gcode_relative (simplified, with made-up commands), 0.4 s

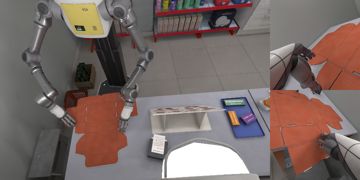R 574 -203 809, -17 -7 -98, 59 79 -16, 40, tips 30 104 101, 29 155 104, 5 166 109, -19 156 105. L 606 273 834, 33 -5 -94, -93 16 -33, 104, tips 9 10 133, 25 -112 135, 6 -113 135, -11 -113 131. Base. Camera 943 476 1886, -51 -13 -85, -13 99 -7

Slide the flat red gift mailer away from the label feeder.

T1 G91 G1 X-48.1 Y-53.8 Z3.2 A-1.4 B1.0 C4.9 S39.6
T2 G91 G1 X-24.4 Y-42.2 Z-3.7 A0.6 B3.5 C0.1 S103.7
